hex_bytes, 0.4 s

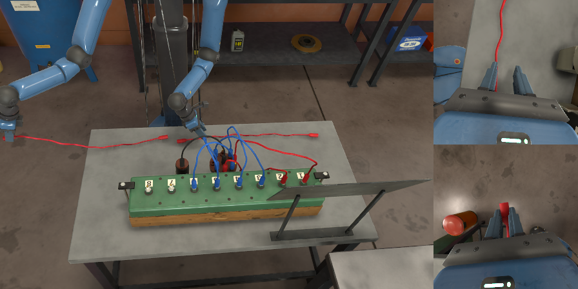R -784 1080 844, -33 94 -8, -25 0 97, 18. L -4 1176 972, 50 86 -2, 12 -9 -99, 36. Base. Camera 2038, 4 79 61, 100 -5 0

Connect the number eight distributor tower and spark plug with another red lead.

800800800800800800FFF3707645008BF7AA78B9EC800800800
